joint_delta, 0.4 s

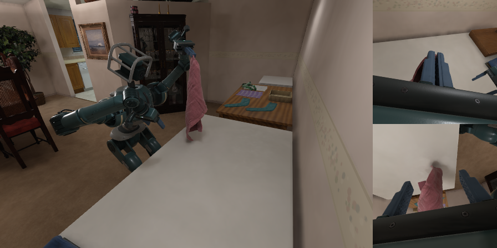R joints 128 66 -103 102 -43 86 -51, 401 -232 1048, -1 57 -82, -100 -3 -1, 80. L joints 140 34 -77 89 94 -77 41, 452 73 1343, 81 -41 -42, -45 -89 1, 3. Torso joints 261. Base. Camera 902 -788 1422, -45 77 -46, 87 49 -2

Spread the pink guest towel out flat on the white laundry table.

L500499500500500500500497 B500432501
